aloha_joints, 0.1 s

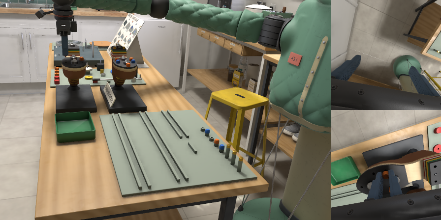R joints 100 49 -93 74 -85 95 38, 922 -447 1015, 0 0 -100, -22 -97 0, 14. L joints 4 110 11 113 115 -95 26, 564 563 1156, 0 0 -100, 0 -100 0, 110. Torso joints 564. Base. Camera 1142 788 1306, -44 -81 -39, -89 45 7
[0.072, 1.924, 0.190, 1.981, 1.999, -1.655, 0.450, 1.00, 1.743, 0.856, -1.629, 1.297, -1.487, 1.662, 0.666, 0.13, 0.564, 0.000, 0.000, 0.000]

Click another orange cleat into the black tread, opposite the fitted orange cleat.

[0.072, 1.925, 0.191, 1.980, 1.999, -1.655, 0.450, 1.00, 1.739, 0.855, -1.630, 1.298, -1.488, 1.658, 0.668, 0.07, 0.564, 0.000, 0.000, 0.000]
